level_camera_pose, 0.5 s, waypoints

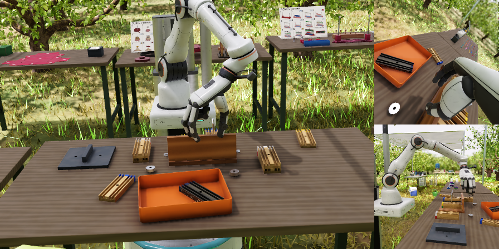R 44 536 1372, 0 100 -2, -97 0 -25, 62, tips 21 25 177, 34 108 178, 9 109 178, -14 58 93, -31 55 84. Base. Camera 667, -2 34 94, 100 5 0
R511634593500600498403500475062t500500500i500500500m500500500r500500500l500500500 B500500500

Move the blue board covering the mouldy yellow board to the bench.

R518631627500600500400500499062r500500499l500500499
